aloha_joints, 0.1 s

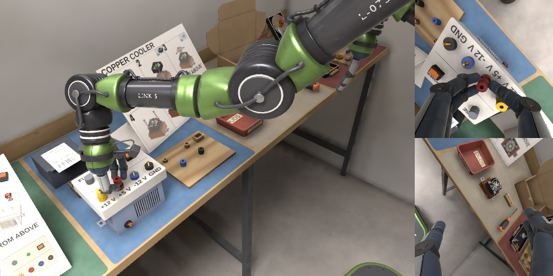R joints -14 -3 117 20 -113 31, 491 -79 217, 57 14 -81, 80 -30 51, 126, tips 0 -75 146, 12 74 147, -12 74 147. L joints 40 38 49 -26 -92 -79, 533 616 144, 18 -15 -97, -74 63 -23, 13, tips 0 16 145, 12 -14 146, -12 -14 146. Torso joints 826. Base. Camera -64 722 703, 66 -41 -63, -57 -82 -7
[0.690, 0.663, 0.854, -0.456, -1.601, -1.384, 0.10, 0.000, 0.016, 0.145, 0.012, -0.014, 0.146, -0.012, -0.014, 0.146, -0.250, -0.049, 2.035, 0.348, -1.964, 0.546, 1.00, 0.000, -0.075, 0.146, 0.012, 0.074, 0.147, -0.012, 0.074, 0.147, 0.826, 0.000, 0.000, 0.000]

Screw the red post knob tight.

[0.696, 0.702, 0.784, -0.337, -1.813, -0.813, 0.19, 0.000, 0.020, 0.146, 0.012, -0.020, 0.147, -0.012, -0.020, 0.147, -0.251, -0.047, 2.033, 0.348, -1.964, 0.546, 1.00, 0.000, -0.075, 0.146, 0.012, 0.074, 0.147, -0.012, 0.074, 0.147, 0.826, 0.000, 0.000, 0.000]
